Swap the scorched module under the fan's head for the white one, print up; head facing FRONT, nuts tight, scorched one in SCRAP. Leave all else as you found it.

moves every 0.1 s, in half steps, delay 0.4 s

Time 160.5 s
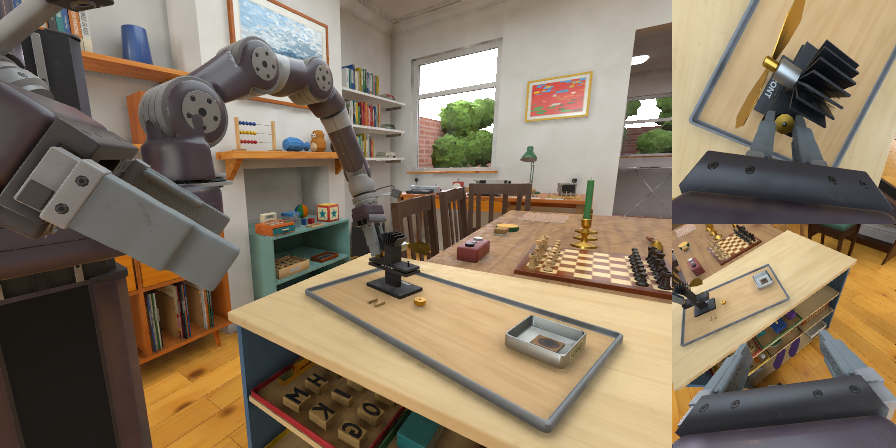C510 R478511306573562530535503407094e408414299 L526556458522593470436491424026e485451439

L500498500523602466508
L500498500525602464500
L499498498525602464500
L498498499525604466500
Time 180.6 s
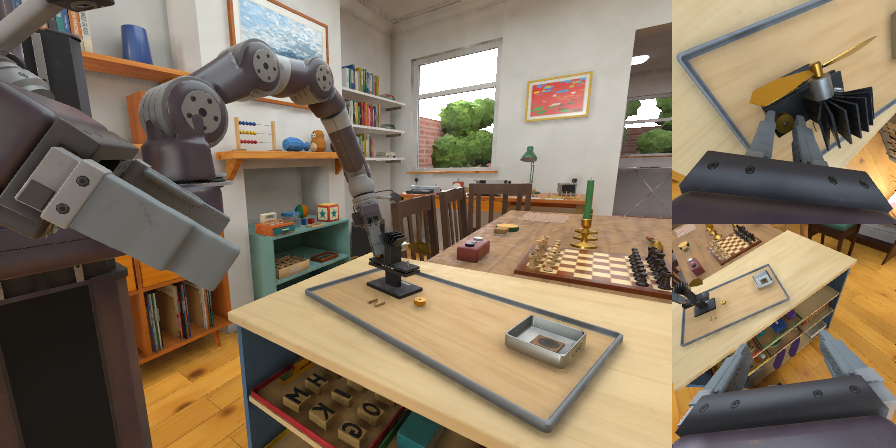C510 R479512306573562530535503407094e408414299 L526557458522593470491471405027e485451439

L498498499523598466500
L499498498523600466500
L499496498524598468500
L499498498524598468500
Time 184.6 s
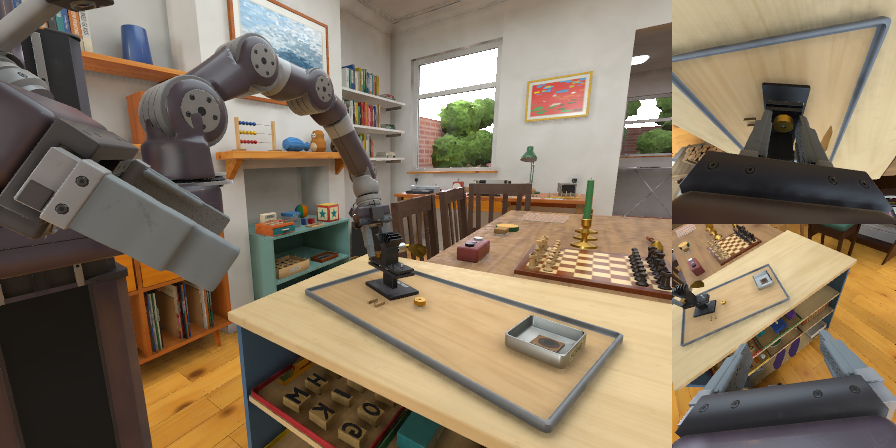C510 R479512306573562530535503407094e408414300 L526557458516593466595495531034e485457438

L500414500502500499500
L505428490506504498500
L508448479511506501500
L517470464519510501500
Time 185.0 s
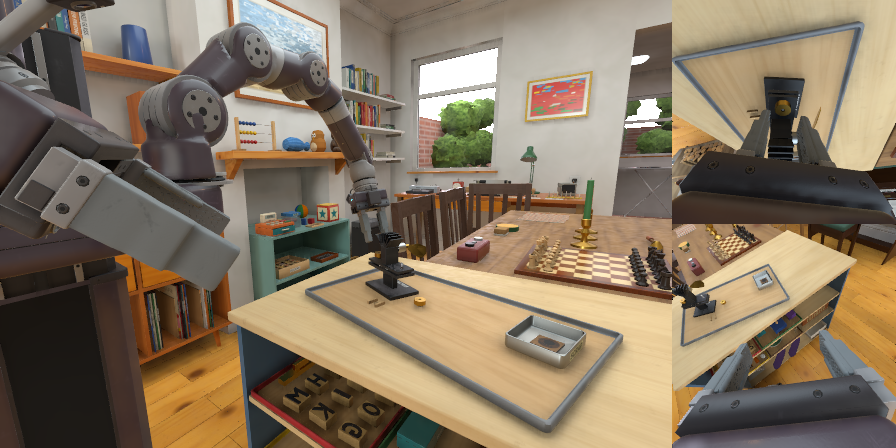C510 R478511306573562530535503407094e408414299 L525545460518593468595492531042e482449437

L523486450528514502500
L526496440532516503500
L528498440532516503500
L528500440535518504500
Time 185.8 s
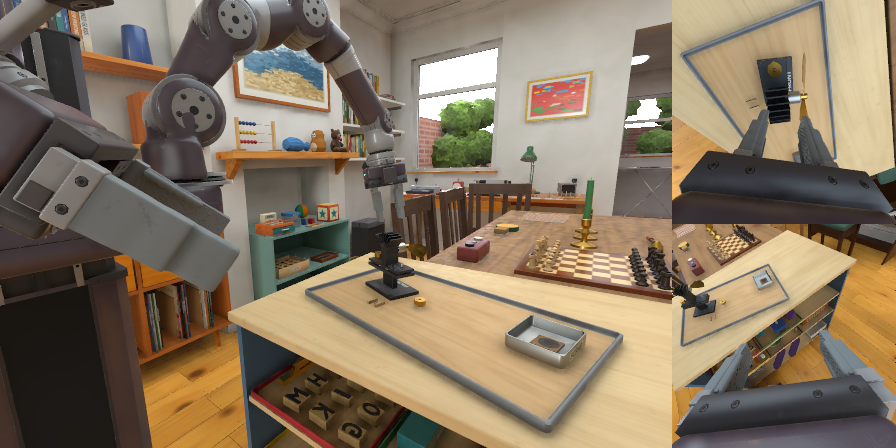C510 R479512306573562530535503407094e408414300 L533531445513599495598488513042e484428419

L521558452527514507500
L518580461521510506500
L512596469516508506500
L508598477513506502500
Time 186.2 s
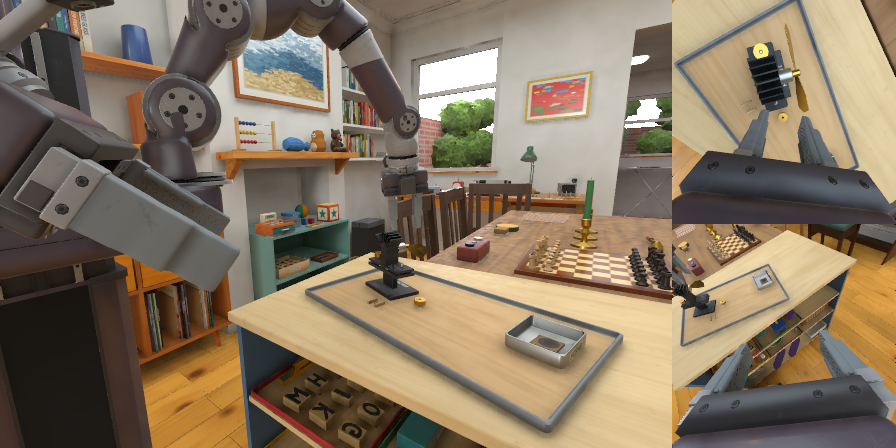C510 R479512306573562530535503407094e408414300 L539535432508598518600492497042e490427405

L507588481511506503500
L504564486509504502500
L500540492504502501500
L497518497
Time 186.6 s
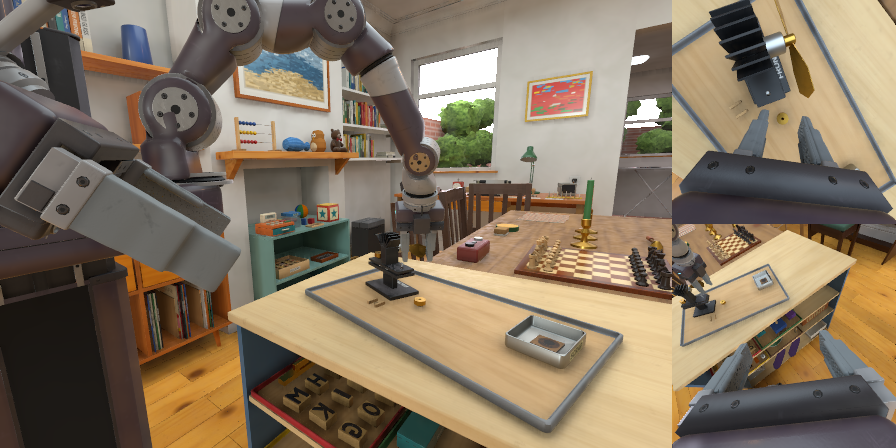C510 R479512306573562530535503407094e408414300 L544553424505595532599498489042e499440397

L498504501
hold
hold
hold
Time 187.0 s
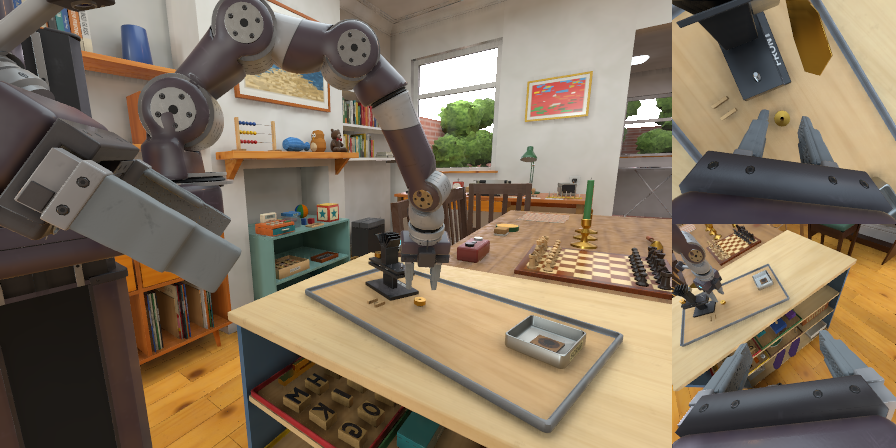C510 R479512306573562530535503407094e408414300 L545565422505593537599501486042e505453393

L496508501
L497520503
L499528502502500499500
L499530502
L498526501
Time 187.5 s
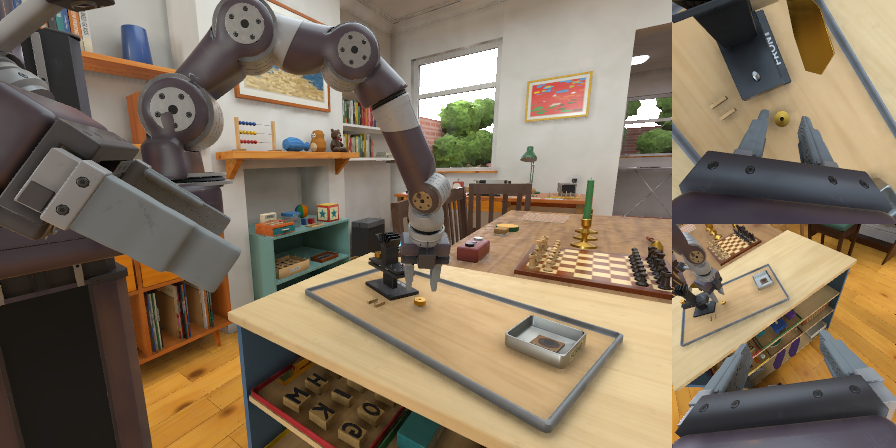C510 R479512306573562530535503407094e408414300 L545566422505593537599500486042e505454394

L496518501
L498508499
hold
hold
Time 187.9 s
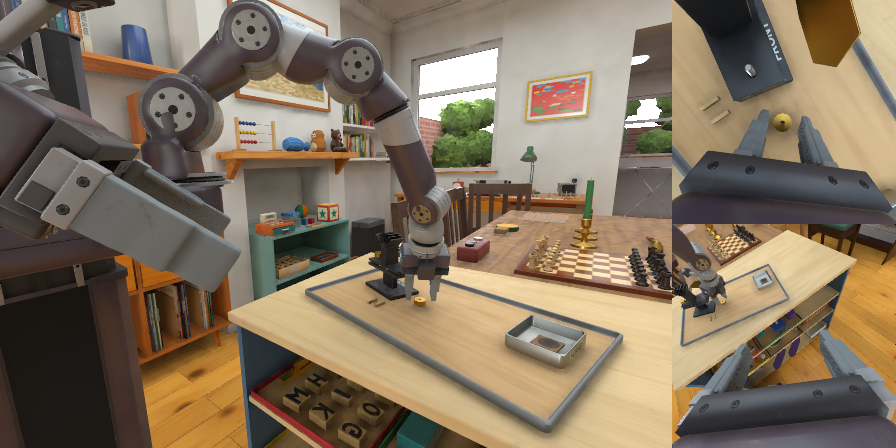C510 R479512306573562530535503407094e408414300 L545572422505593537599501487042e506459394

L498496501500500500495
hold
hold
hold
hold
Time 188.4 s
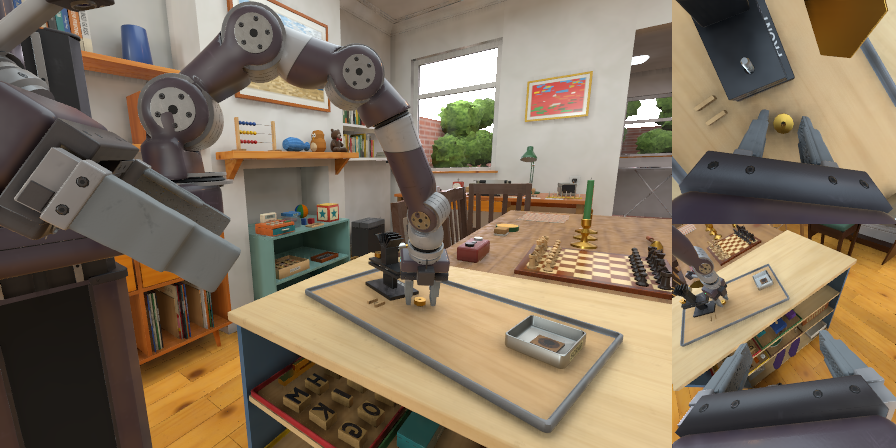C510 R479512306573562530535503407094e408414300 L545574422505593537599500487042e507462394

hold
L498498501499500498495
hold
L498498501500500500495
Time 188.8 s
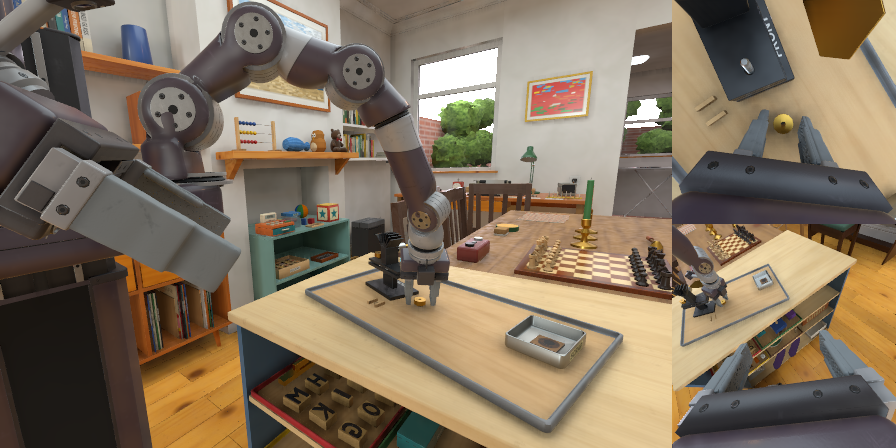C510 R479512306573562530535503407094e408414300 L545574422505593537599500487037e507462394

hold
L498498499500500500495
hold
L498496499500500500495
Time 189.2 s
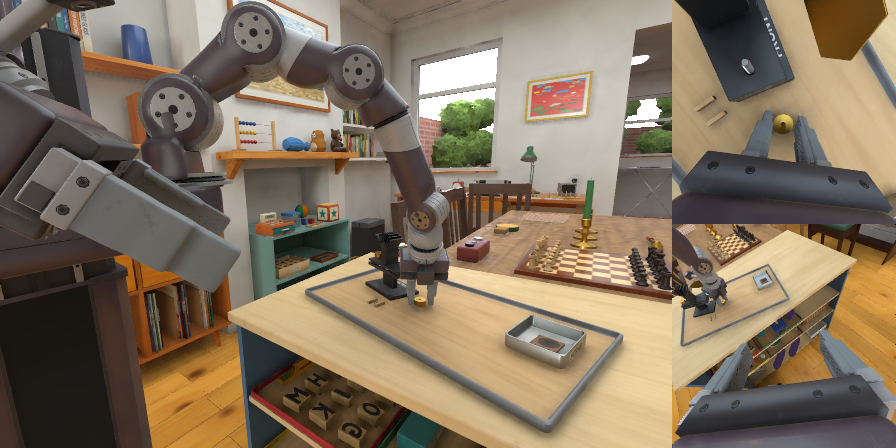C510 R479512306573562530535503407094e408414300 L545574422505593537599500487027e506462394

hold
L498498501
hold
hold
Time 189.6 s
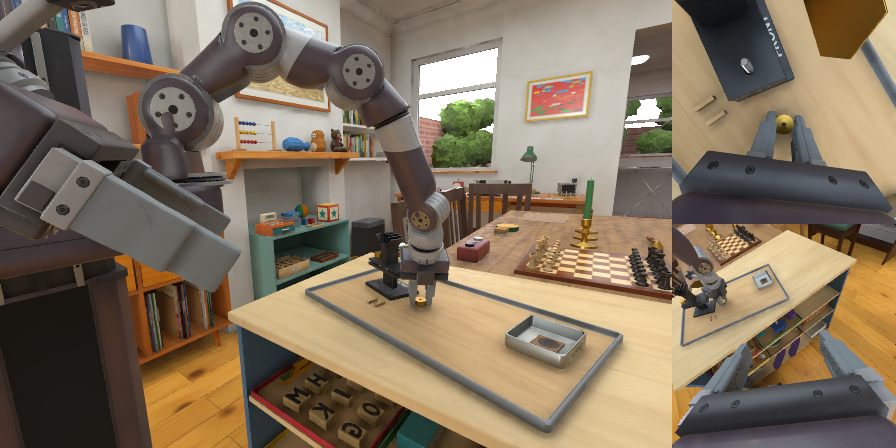C510 R479512306573562530535503407094e408414300 L545575422505593537599500487024e507462394

hold
L498484501
L496468501
L493448504500492500500
L492432509498484501500
L489428512498476501500
L486434517498468501500
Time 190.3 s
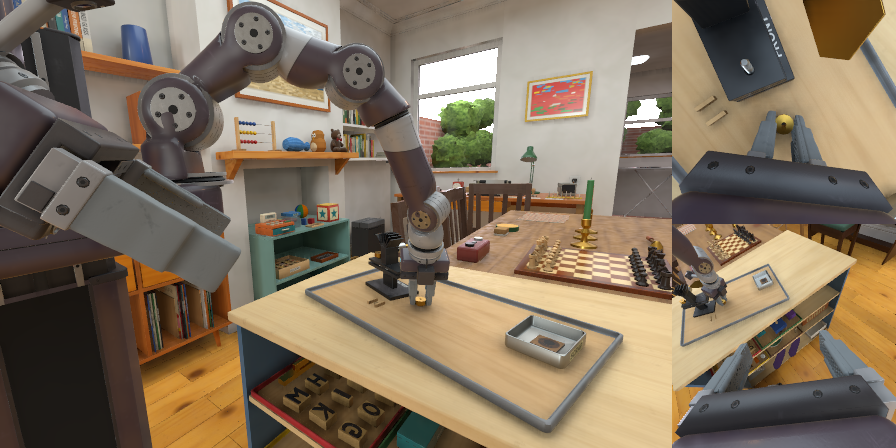C510 R479512306573562530535503407094e408414300 L545574422505593537599500486024e506461394

L485446519498464501500
L485458519500464500500
L483474520502464501500
L482486518502464501500
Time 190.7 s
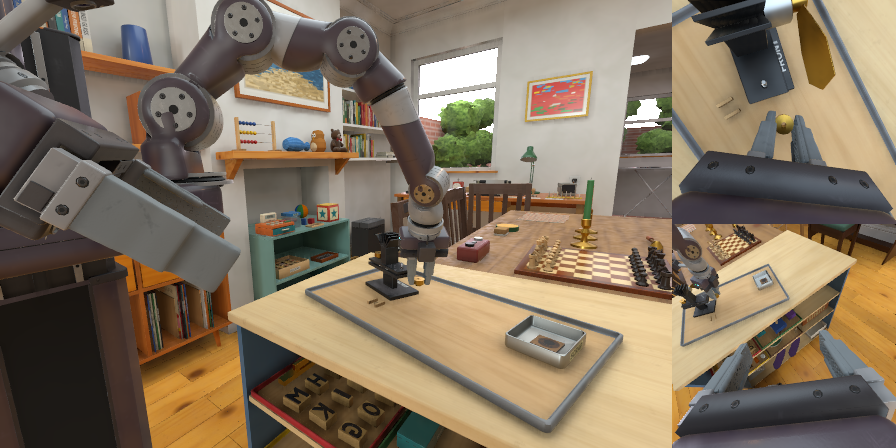C510 R479512306573562530535503407094e408414300 L544561424501593537600500497024e504451395

L486494517502468501500
L489496514502476501500
L492498507502486499500
hold
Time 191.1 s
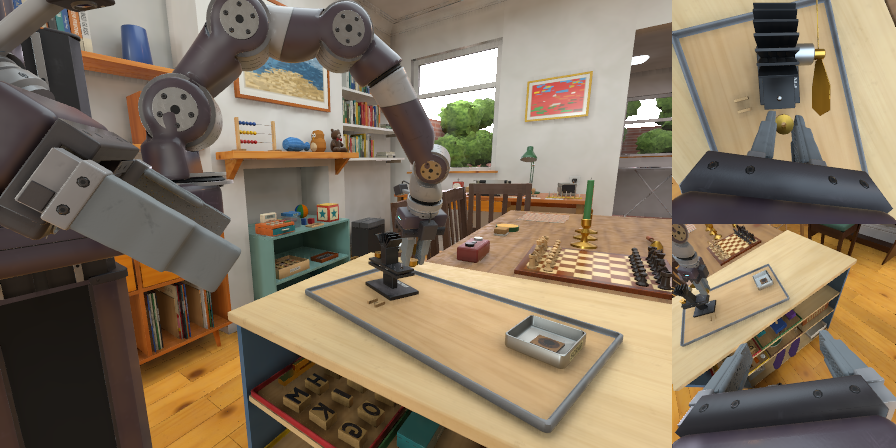C510 R479512306573562530535503407094e408414300 L541552428492593535597500523024e503445397

hold
hold
hold
hold
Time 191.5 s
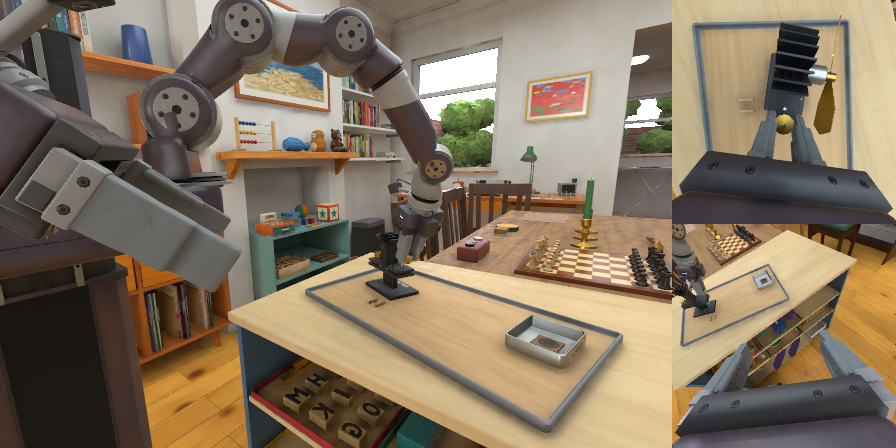C510 R479512306573562530535503407094e408414300 L539552431485593534591500540024e503446399

hold
L494498508
L490498517
L490498522
L489498520
L493500510
L497502503
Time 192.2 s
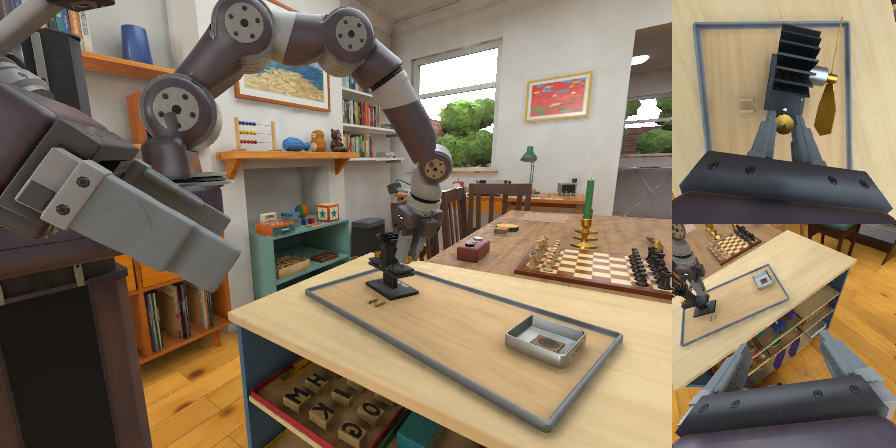C510 R479512306573562530535503407094e408414300 L538552431485593535591500541024e503446399

L498502501
L498502499
L498504499
L498504501
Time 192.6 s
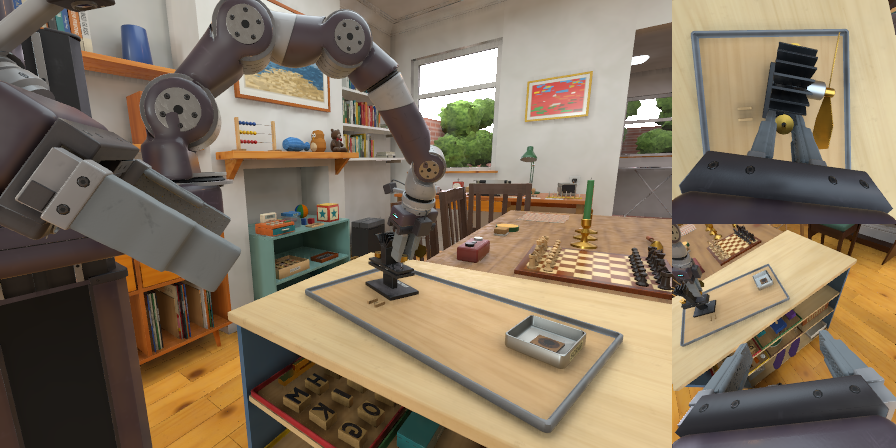C510 R479512306573562530535503407094e408414300 L537552435485593534591500541024e502446401

hold
hold
hold
hold
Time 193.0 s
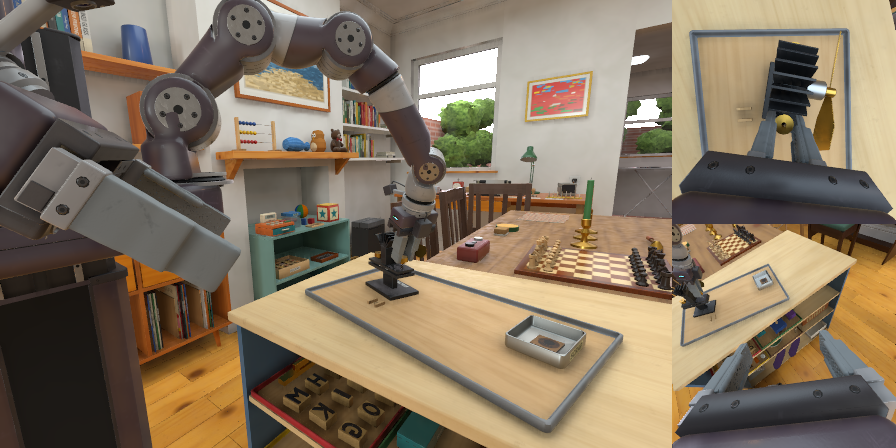C510 R479512306573562530535503407094e408414300 L537553435485592535591500541024e503447401

L498500499500500500508
L498506499
L498508499
L498506499
L498502499499500498508
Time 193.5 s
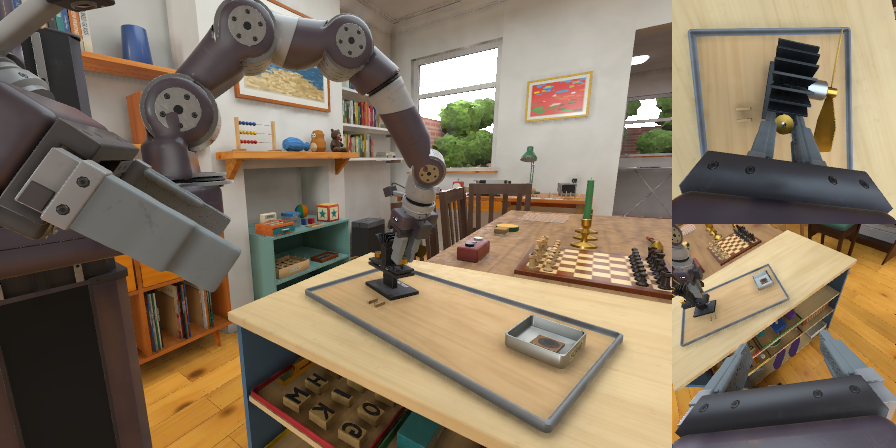C510 R479512306573562530535503407094e408414300 L537554435485593535591500541024e503448402

L498502501498506501500
L498502501493534512500
L498502501488566524500
L498500499486584531500
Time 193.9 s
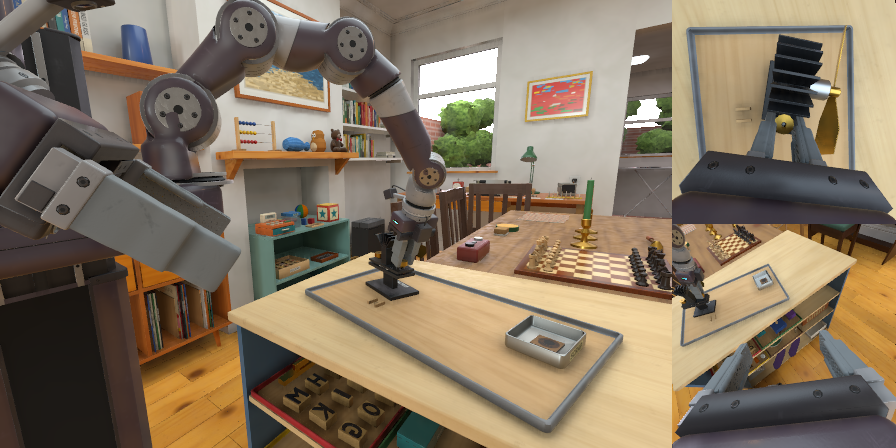C510 R479512306573562530535503407094e408414300 L537556435484592535591500541025e503449402

L496498499486586531508
L496498499486584531508
L496496499486584531500
L496496499487584533508
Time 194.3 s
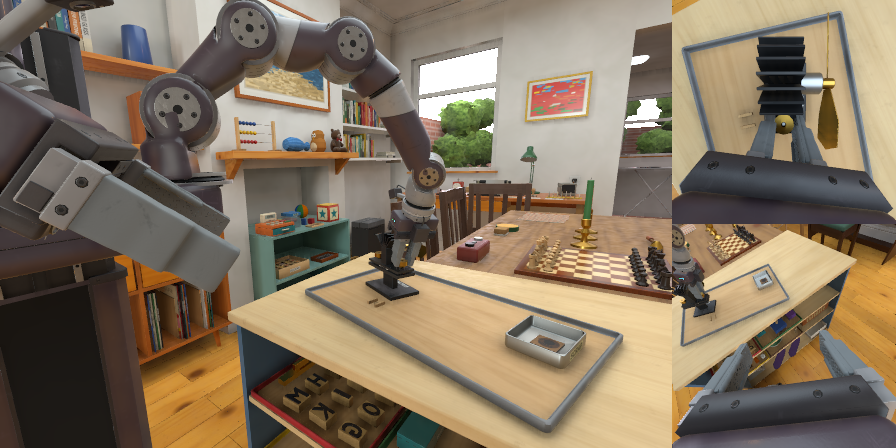C510 R479512306573562530535503407094e408414300 L537556435485593534598509518025e504449402

L496496501486582531500
L498496501488568524500
L498496501492550517500
L498496501495532512500
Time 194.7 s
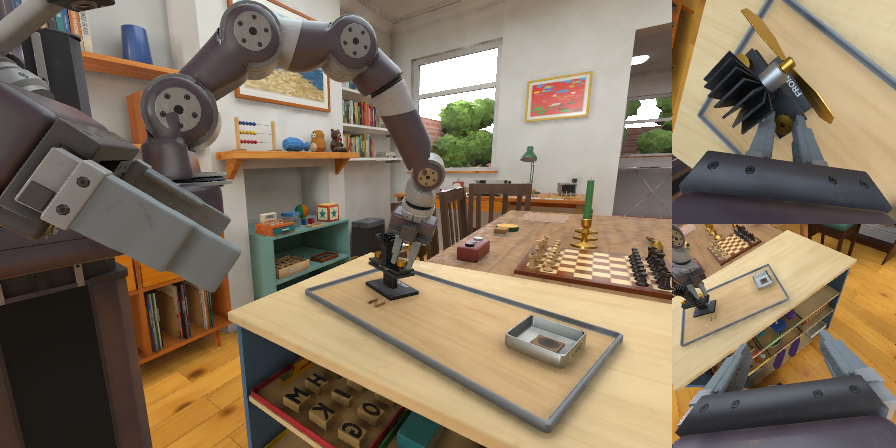C510 R479512306573562530535503407094e408414300 L537556435485593534584530455026e505448402

L498496501498518507510
L498496501499506502507
hold
hold
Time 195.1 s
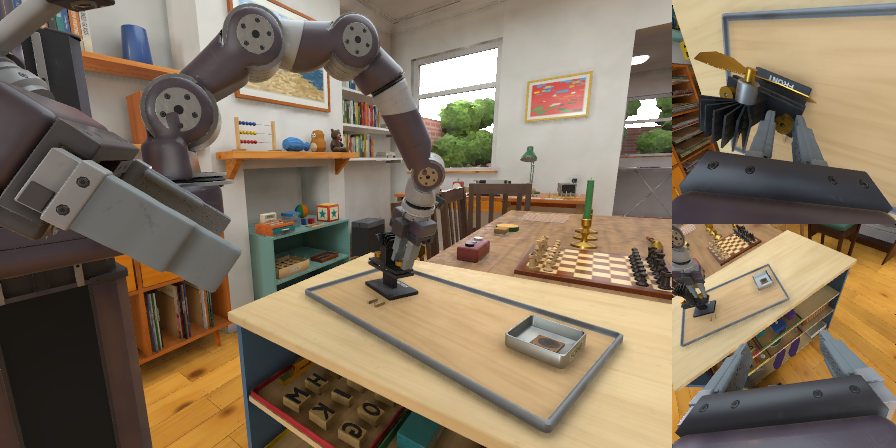C510 R479512306573562530535503407094e408414300 L537556435485593534546537419026e505447403

hold
hold
L495500497
L495502497501494498500
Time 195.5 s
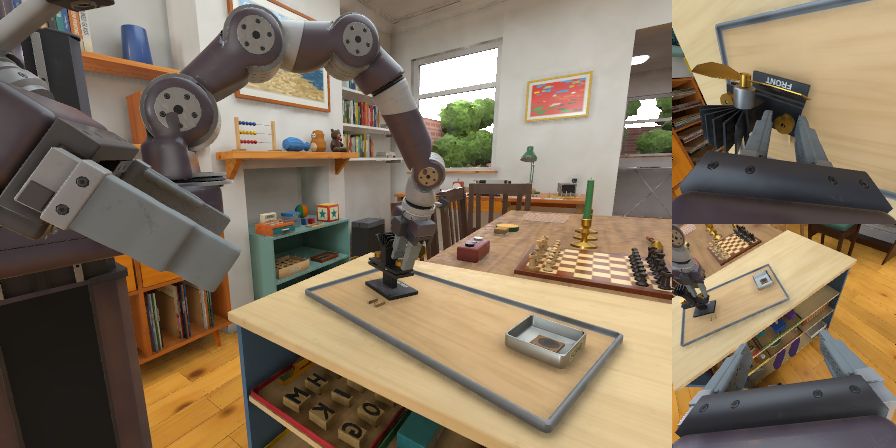C510 R479512306573562530535503407094e408414300 L537556435485593534538537415033e506447403

L495502497508460485500
L498500499512424471500
L498498499517406464500
L498498499517402464500
L498498499517400464500
